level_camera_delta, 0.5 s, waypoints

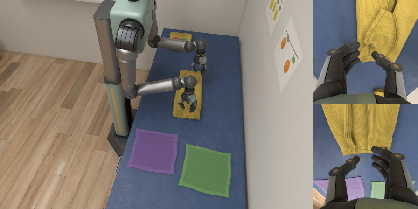R 207 1205 983, 3 100 -1, 99 -3 -16, 29, tips 0 -24 145, 23 22 146, 0 22 147, -23 22 147. L 318 1189 1322, 6 100 -2, -98 6 18, 29, tips 0 24 145, 23 -22 146, 0 -22 147, -23 -22 147. Base. Camera 2071, 0 77 64, 100 0 0

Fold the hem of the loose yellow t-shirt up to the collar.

R499490499500500499499t500500500i500499500m500500500r500500500 L499496502500500498500t500500500i500500500m500500500r500500500 B500500500
